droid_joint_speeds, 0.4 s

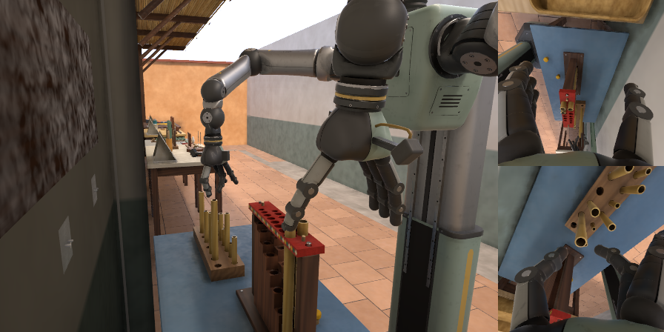R joints 99 47 -120 101 -65 3 -81, 518 -287 282, 0 2 -100, -73 -68 -2, 39, tips 0 -29 145, 23 100 131, 0 27 146, -23 100 131. L joints 126 64 -129 109 -73 19 -47, 476 355 416, -1 -17 -99, 100 -1 -1, 126, tips 0 76 145, 23 -74 147, 0 -74 147, -23 -74 147. Torso joints 887. Base. Camera 728 721 567, -30 -93 -20, -95 31 0

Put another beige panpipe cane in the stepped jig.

[-0.04, -0.04, -0.02, -0.04, 0.01, -0.03, -0.03, 0.69, 0.000, 0.000, 0.000, 0.000, 0.000, 0.000, 0.000, 0.000, 0.000, 0.000, 0.000, 0.000, 0.00, 0.00, 0.00, 0.00, 0.00, 0.00, 0.00, 0.00, 0.000, 0.000, 0.000, 0.000, 0.000, 0.000, 0.000, 0.000, 0.000, 0.000, 0.000, 0.000, 0.000, 0.000, 0.000, 0.000]
